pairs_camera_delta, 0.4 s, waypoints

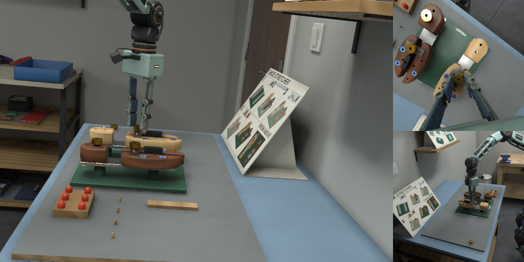R -157 -30 1240, -11 96 24, -80 -23 56, 32. Base. Camera 1229, 10 -96 -25

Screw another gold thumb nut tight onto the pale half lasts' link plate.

position x=+0 y=+0 z=+0 rotation rx=+0.7 ry=+0.1 rz=-0.3 | base forward=+0 left=+0 turn_left=+0.0
